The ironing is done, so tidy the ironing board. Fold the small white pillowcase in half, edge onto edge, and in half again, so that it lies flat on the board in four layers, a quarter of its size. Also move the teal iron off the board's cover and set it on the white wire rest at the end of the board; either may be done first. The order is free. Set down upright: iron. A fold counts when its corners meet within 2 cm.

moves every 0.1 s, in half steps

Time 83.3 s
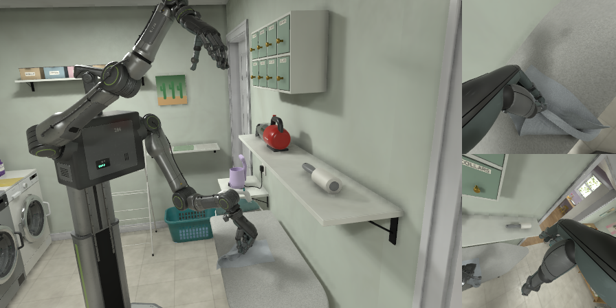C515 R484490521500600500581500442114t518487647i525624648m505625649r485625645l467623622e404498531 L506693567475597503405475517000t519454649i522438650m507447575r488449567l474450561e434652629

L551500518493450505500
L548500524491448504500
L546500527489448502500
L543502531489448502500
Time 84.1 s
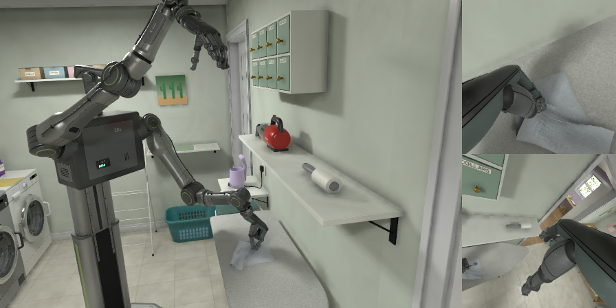C515 R484490521500600500581500442114t518487647i525624648m505625649r485625645l467623622e404498531 L522695576478595476411471466000t519454649i522438650m507447575r488449567l474450561e444648636

L525500558482452488500
L519500561480454486500
L512502564483458484500
L507502556485464485500
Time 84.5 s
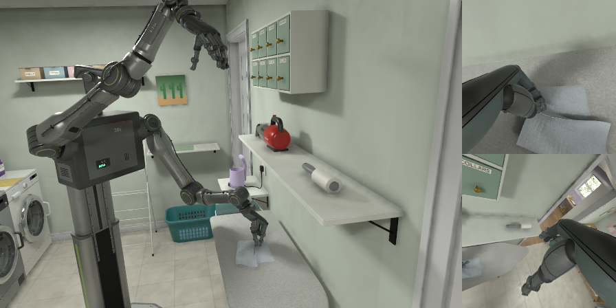C515 R484490521500600500581500442114t518487647i525624648m505625649r485625645l467623622e404498531 L526695585492593463419473448000t519454649i522438650m507447575r488449567l474450561e442651645

L502502539490476490500
L500500522493486493500
hold
hold
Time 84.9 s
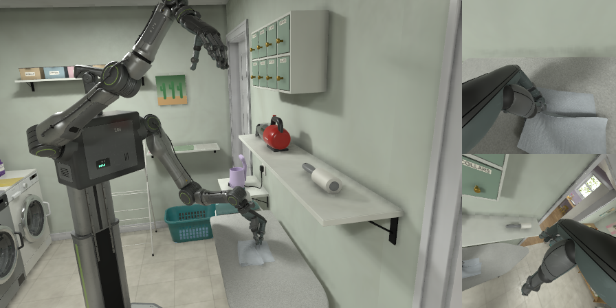C515 R484490521500600500581500442114t518487647i525624648m505625649r485625645l467623622e404498531 L527695589499591459423474442000t519454649i522438650m507447575r488449567l474450561e439654649

hold
hold
L506498509500496500500
L517498518500490500500
L526498525500486500500
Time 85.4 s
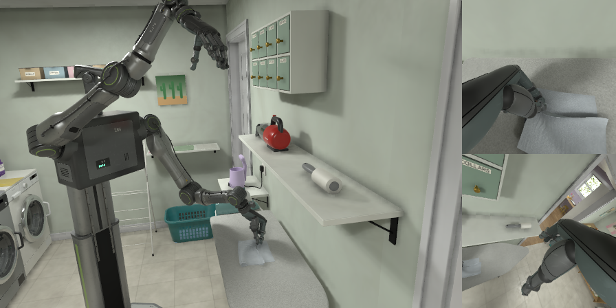C515 R484490521500600500581500442114t518487647i525624648m505625649r485625645l467623622e404498531 L527695589500591459423474441000t519454649i522438650m507447575r488449567l474450561e440653650

L529498526500484500500
L527500528500486500500
L526500525500486500500
L519498518
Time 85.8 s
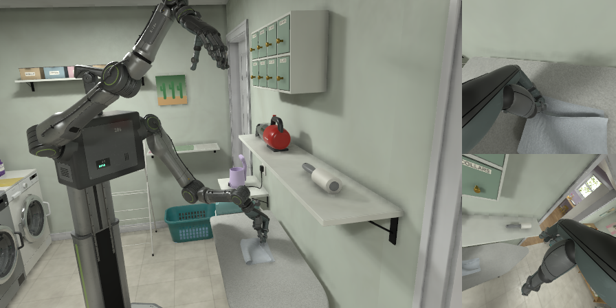C515 R484490521500600500581500442114t518487647i525624648m505625649r485625645l467623622e404498531 L532696594503591459428474436000t519454649i522439650m507447575r488449567l474450561e443652652

hold
L502496502
hold
hold
Lt500487495i500513495m500500501l500500501
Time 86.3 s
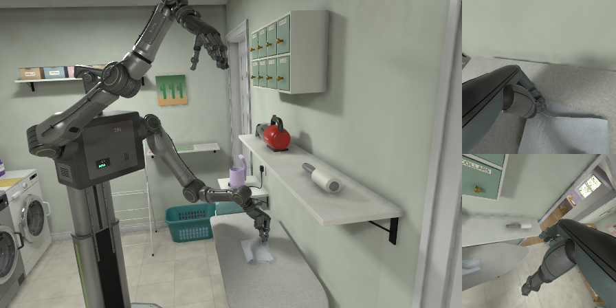C515 R484490521500600500581500442114t518487647i525624648m505625649r485625645l467623622e404498531 L534696595504591459430474433000t519454649i522439650m507447575r488449567l474450561e444651652

L498498502t499497498i498501499m500501506r500501502l501502503
L500498502t499509499i497487500m500501510r500502508l500501505
L501498504t500513500i498482500m500499509r500502510l501502506
L503496505t500515500i498481499m500500503
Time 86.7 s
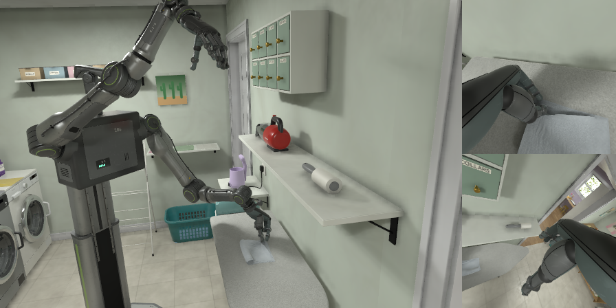C515 R484490521500600500581500442114t518487647i525624648m505625649r485625645l467623622e404498531 L534696596504591460430474433005t518461648i519429649m508447584r488452574l474452566e444651652

L503494507t500508500i499490500m500500503r500501505l500500502
L505490507t500502500i500497500l500500502
L506486509r500500501l500500502
L508478510m500500502
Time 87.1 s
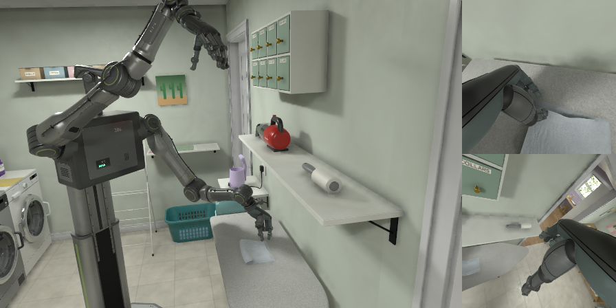C515 R484490521500600500581500442114t518487647i525624648m505625649r485625645l467623622e404498531 L535695597504591459430473433017t518469648i518419649m508448587r488452579l474453569e445650653

L508470510t500502500i500499500l500500502
L503454505t500506500i500495500
L498444500500502500500t500509500i500492500l501501501
L491448492502512498500t500511500i499490500
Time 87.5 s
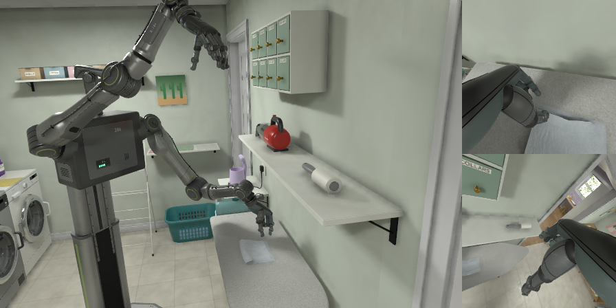C515 R484490521500600500581500442114t518487647i525624648m505625649r485625645l467623622e404498531 L537690598504591459430474433025t518474648i518415649m508448588r488452579l474453571e447649654

L488462487505524495500t500511500i499489500
L487478485505536493500t500511500i500489500
L487486485506544491500t500511500i500489500
L485490485506548491500t500511500i500489500
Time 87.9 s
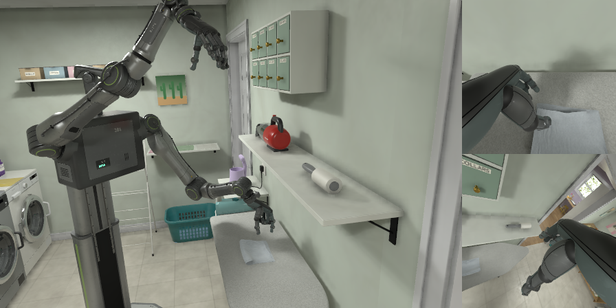C515 R484490521500600500581500442114t518487647i525624648m505625649r485625645l467623622e404498531 L535685596500593462418478447048t518489648i518399649m508448588r488452579l475454571e447649655

L485492483506550489500t500511500i500489500
L483494480506550489500t500511500i500489500
L482494478506550489500t500511500i500489500
L480494478506550489500t500511500i500490500
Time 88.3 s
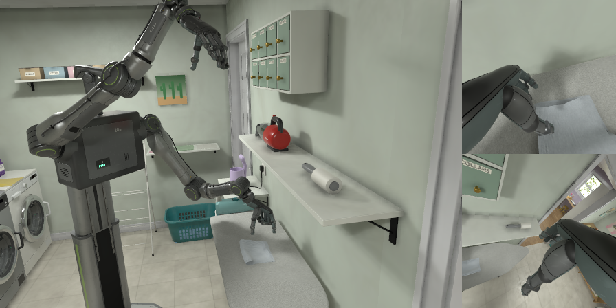C515 R484490521500600500581500442114t518487647i525624648m505625649r485625645l467623622e404498531 L533684593495594466406485470070t518503648i518384649m508448588r488452579l475454571e445650658

L480496478508550489500t500509499i500492499
L480496478508550491500
L482496478506550491500t500502500
L482494478506550491500
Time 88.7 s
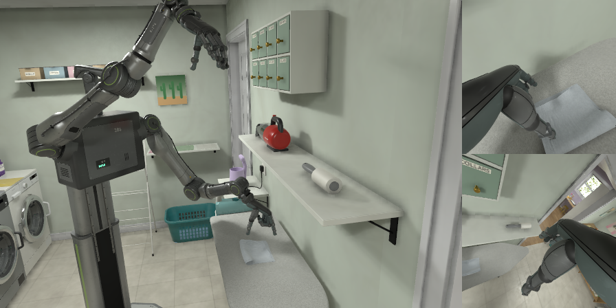C515 R484490521500600500581500442114t518487647i525624648m505625649r485625645l467623622e404498531 L530684590492596472401490496080t517510647i518378648m508448588r488452579l475454571e444651659

L480494478506550489500
L480494478506550489500
L480496478506550489500
L480496478506550491500
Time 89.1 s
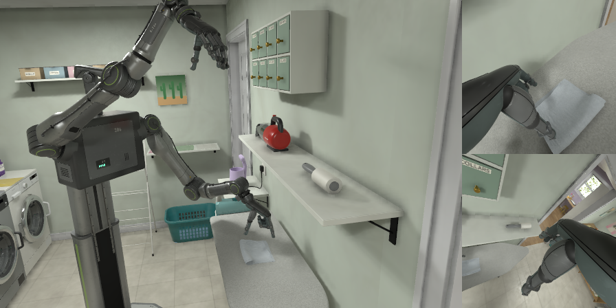C515 R484490521500600500581500442114t518487647i525624648m505625649r485625645l467623622e404498531 L527684586490597478403495523080t517510648i518378648m508448588r488452579l475454571e444651660

L480496480506550491500
L480496478506550491500
L480496478506550489500
L480496478506550489500
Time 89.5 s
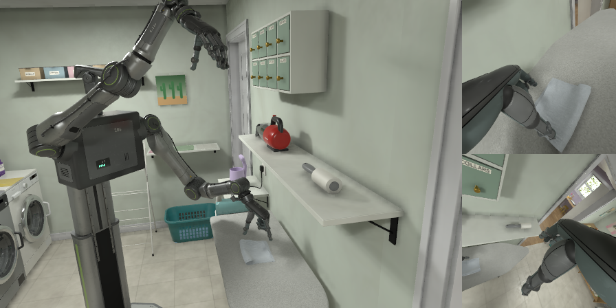C515 R484490521500600500581500442114t518487647i525624648m505625649r485625645l467623622e404498531 L525684583490598485412499548080t517510648i518378648m508448588r488452579l475454571e445651660

L478494477506550489500
L478494477506550491500
L478494477506550491500
L480496478506550491500
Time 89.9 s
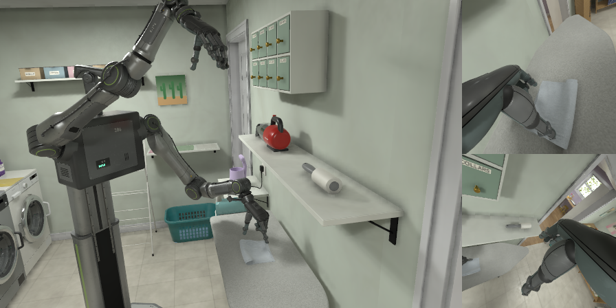C515 R484490521500600500581500442114t518487647i525624648m505625649r485625645l467623622e404498531 L522684580492599491428501570080t517510648i518378648m508448588r488452579l475454571e446650659

L480496478506550491500
L480496480506550491500
L478496479506550491500
L478494479506550491500
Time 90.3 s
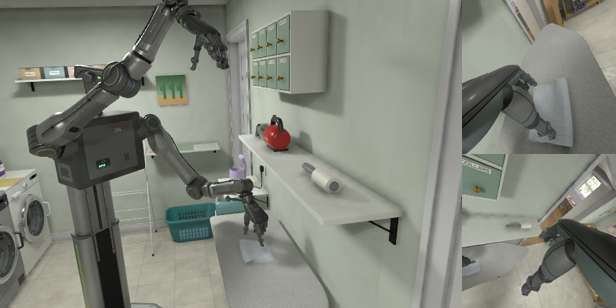C515 R484490521500600500581500442114t518487647i525624648m505625649r485625645l467623622e404498531 L519684577496600496450501586080t517510648i518378648m508448588r488452579l475454571e448649657

L478494479506548491500
L481496482505540493500
L486498487505528495500
L491496492503516496500
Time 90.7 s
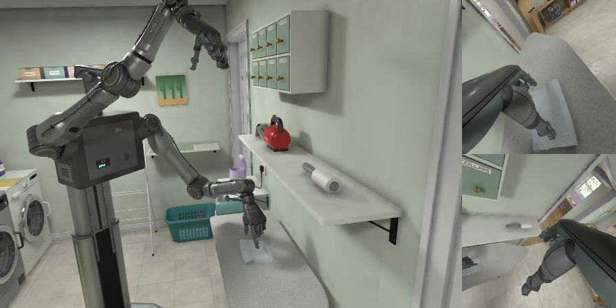C515 R484490521500600500581500442114t518487647i525624648m505625649r485625645l467623622e404498531 L517684575499600500468500595080t517510648i518378648m508448588r488452579l475454571e450647654

hold
hold
hold
hold
hold
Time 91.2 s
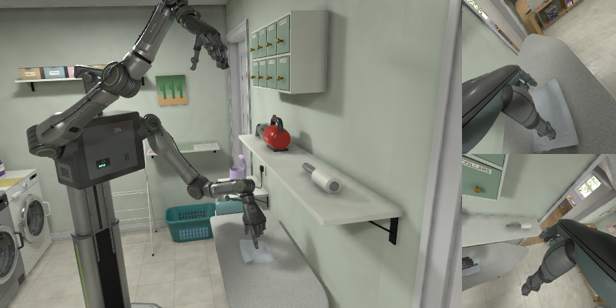C515 R484490522500600500581500442114t518487647i525624648m505625649r485625645l467623622e404498531 L517683575500600500470500595080t517510648i518378648m508448588r488452579l475454571e450647654

L480510498500512500500
L464522495500522500500
L458538496500526500500
L464546495500522500500
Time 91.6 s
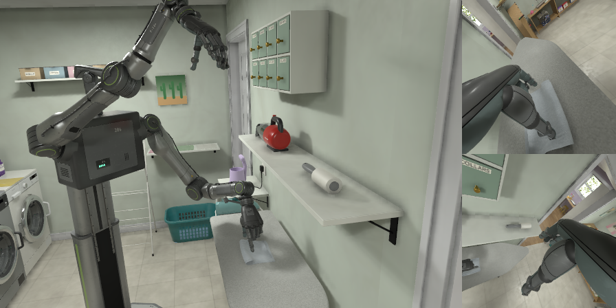C515 R484490521500600500581500442114t518487647i525624648m505625649r485625645l467623622e404498531 L513686574500600500478500598080t517510648i518378648m508448588r488452579l475454571e448648654

L476552497
L484554499
L492552500
L494544499
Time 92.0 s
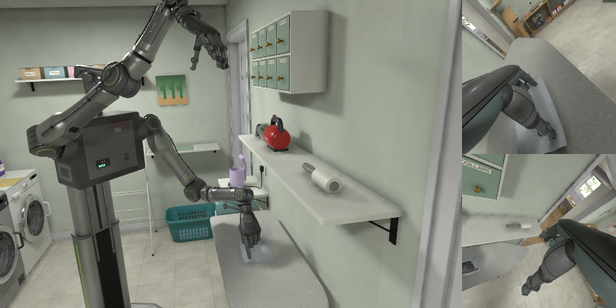C515 R484490521500600500581500442114t518487647i525624648m505625649r485625645l467623622e404498531 L511696574499600500484500599080t517510648i518378648m508448588r488452579l475454571e445650653

L496530499
hold
Lt501500500
hold
Lt502500500
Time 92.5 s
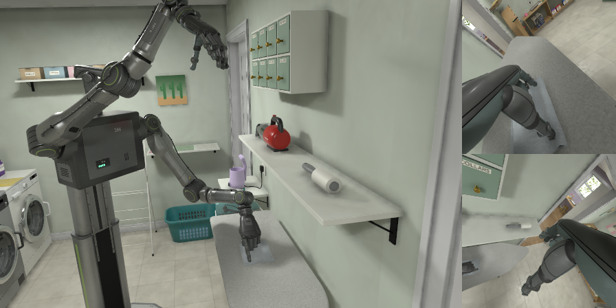C515 R483490521500600500581500442114t518487647i525624648m505625649r485625645l467623622e404498531 L511699574500600500484500599080t517510648i517378648m508448588r488452579l475454571e445651652

hold
Li501501500
Lt503500500
L498502502
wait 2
L496500501
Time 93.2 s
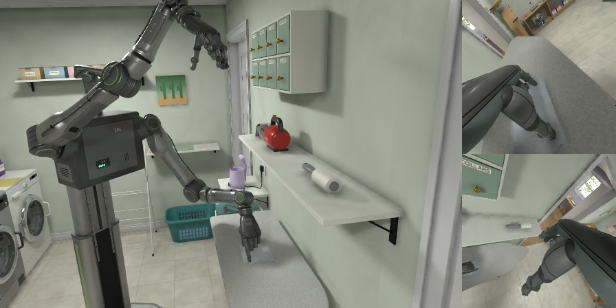C515 R484490521500600500581500442114t518487647i525624648m505625649r485625645l467623622e404498531 L511699574500600500484500599079t518510647i518379648m508448588r488452579l475454571e445651652

Li500504501
Li500505501
Li500507502
Lt502499500i501508502
Li501509502
Lt502498500i501509502
Lt502496501i501509502
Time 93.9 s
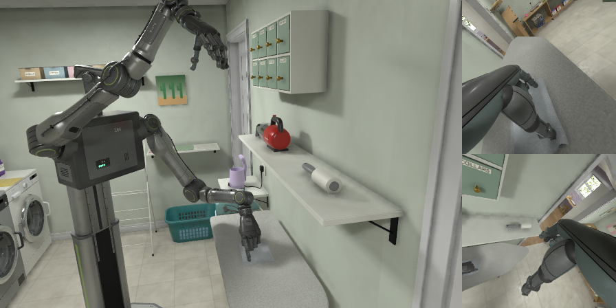C515 R483490521500600500581500442114t518487647i525624648m505625649r485625645l467623622e404498531 L511698573500600500484500599077t519510647i518385650m508448588r488452579l475454571e445651652

Li501509502
Lt501496501
Li500508502
Li500507501
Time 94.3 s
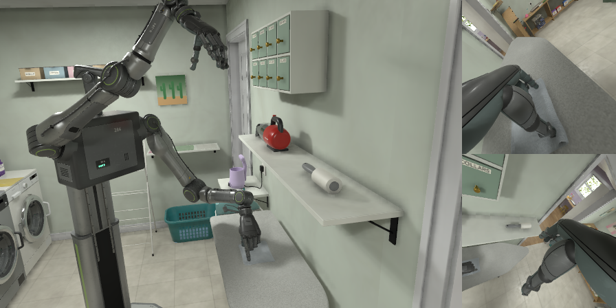C515 R483490521500600500581500442114t518487647i525624648m505625649r485625645l467623622e404498531 L511698573500600499484501599072t519507648i518388651m508448588r488452579l475454571e445651652

Lt500498500
Li501505501
hold
Lt500499501
Lt499499500i500504500
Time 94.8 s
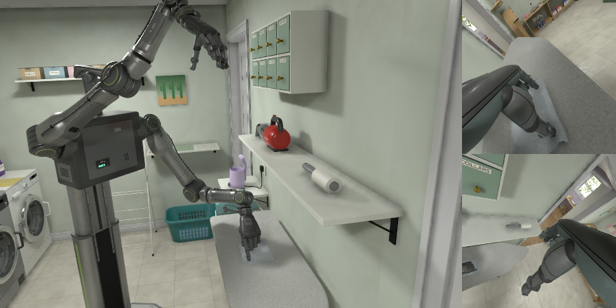C515 R483490521500600500581500442114t518487647i525624648m505625649r485625645l467623622e404498531 L511698573500600499484501599071t519507648i518389651m508448588r488452579l475454571e445651652

Lt499499500i500503500
Li500502500
hold
hold
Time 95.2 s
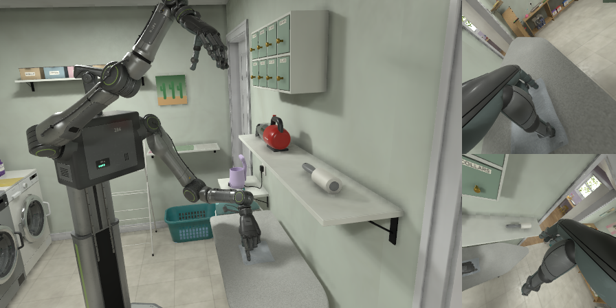C515 R483490521500600500581500442114t518487647i525624648m505625649r485625645l467623622e404498531 L511698573500600499484501599071t518506648i518388651m508448588r488452579l475454571e444651652

hold
hold
Li500504501
Li501504501
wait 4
Lt501499500i501503500
hold
hold
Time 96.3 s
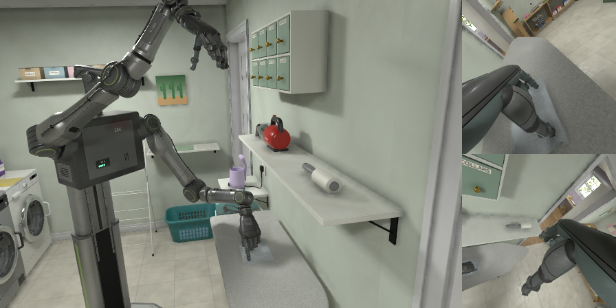C515 R483490521500600500581500442114t518487647i525624648m505625649r485625645l467623622e404498531 L511698573500600499484501599071t518506647i519388650m508448588r488452579l475454571e444651652

Li500503501
Li500504501
hold
hold
hold
Li500504501
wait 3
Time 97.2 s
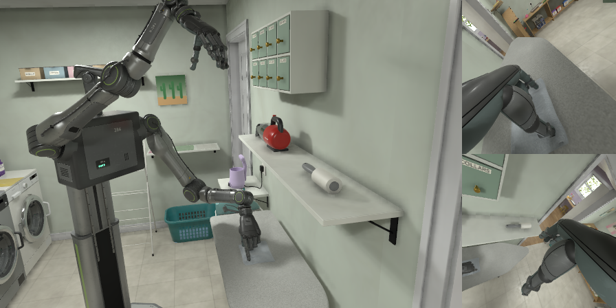C515 R483490521500600500581500442114t518487647i525624648m505625649r485625645l467623622e404498531 L511698573500600499484501599070t518506647i518388651m508448588r488452579l475454571e444651652

hold
Li501503500
hold
Li501502500
hold
hold
Li500504501
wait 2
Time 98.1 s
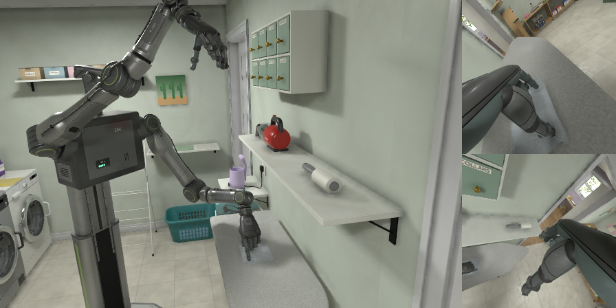C515 R483490521500600500581500442114t518487647i525624648m505625649r485625645l467623622e404498531 L511698573500600499484501599070t518506647i518388651m508448588r488452579l475454571e444651652

Li500505501
hold
Li501504501
hold
hold
hold
Li500503500
Li500502500
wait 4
Li501503501
hold
hold
hold
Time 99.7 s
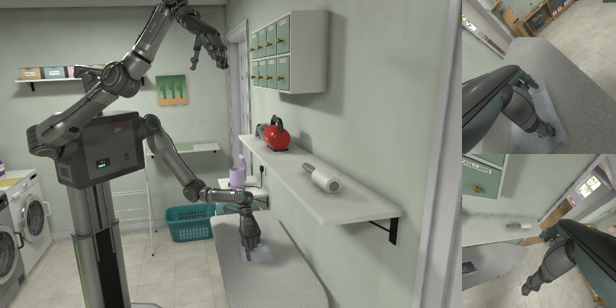C515 R483490521500600500581500442114t518487647i525624648m505625649r485625645l467623622e404498531 L511698574500600499484501599071t519506647i518388651m508448588r488452579l475454571e444651652

hold
hold
Li500502500
hold
Lt499500500i500501500
hold
hold
Lt501500500
hold
Li501502500
Li501503501
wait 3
Li500502500
hold
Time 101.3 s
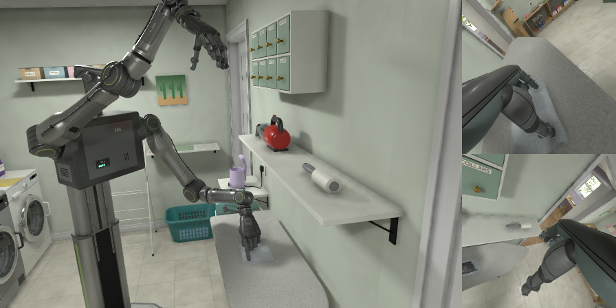C515 R483490521500600500581500442114t518487647i525624648m505625649r485625645l467623622e404498531 L511698574500600499484501599071t518506647i518388651m508448588r488452579l475454571e444651653

Li500501500
hold
Lt501500500
hold
hold
Lt501500500
Lt502500500
Li501502500
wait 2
Li500503501
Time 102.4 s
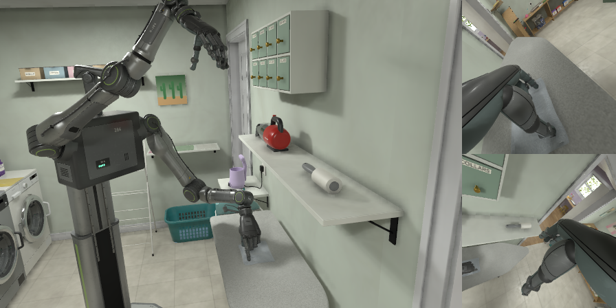C515 R483490521500600500581500442114t518487647i525624648m505625649r485625645l467623622e404498531 L511698574500600499484501599071t520506647i518387650m508448588r488452579l475454571e444651652

Li500504501
hold
Li501504501
hold
Li501504501
Li500504501
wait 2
Li500503500
Li500502500
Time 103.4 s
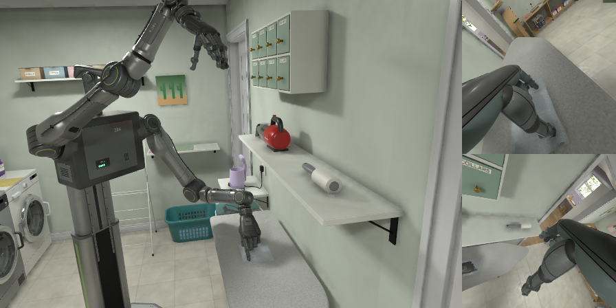C515 R483490521500600500581500442114t518487647i525624648m505625649r485625645l467623622e404498531 L511698573500600499484501599071t520506647i518388651m508448588r488452579l475454571e444651652

Li500501500
Lt500499500
Li501501500
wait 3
Li500503501
hold
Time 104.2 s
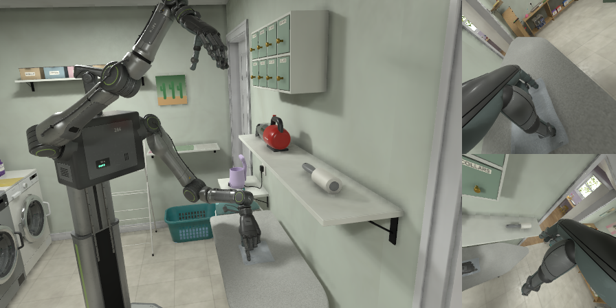C515 R483490522500600500581500442114t518487647i525624648m505625649r485625645l467623622e404498531 L511698574500600499484501599071t520506647i518387650m508448588r488452579l475454571e444651653

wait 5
Li501502500
Li501501500
hold
hold
L498484502
L504468503
